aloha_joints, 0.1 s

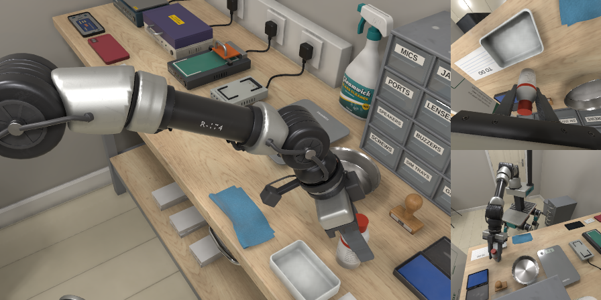R joints -29 70 -9 43 0 38 17, 774 323 55, 49 10 -87, -19 98 0, 45. Torso joints 252. Camera 641 -188 691, -16 73 -67, 98 21 0
[-0.503, 1.224, -0.159, 0.748, 0.005, 0.668, 0.294, 0.35, 0.252]

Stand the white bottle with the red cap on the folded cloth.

[-0.505, 1.203, -0.159, 0.757, 0.004, 0.680, 0.293, 0.32, 0.252]
